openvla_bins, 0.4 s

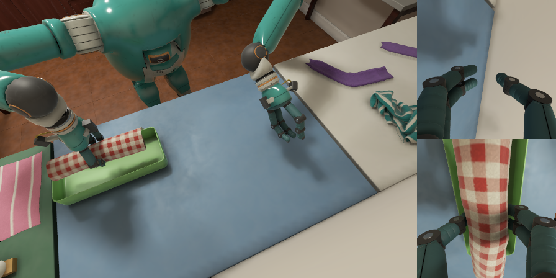R -305 40 572, 5 49 87, -39 -79 47, 43, tips 0 -30 145, 12 30 147, -12 30 147. L 237 -13 563, 49 87 10, 25 -4 -97, 28, tips 0 23 145, 12 -22 147, -12 -22 147. Base. Camera 1400, -4 -49 -87

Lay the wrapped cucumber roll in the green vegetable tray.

122 131 133 128 128 128 58 128 128 128 128 128 128 128 128 128 128 128 128 128 128 128 57 128 128 128 128 128 128 128 128 128 128 128 128
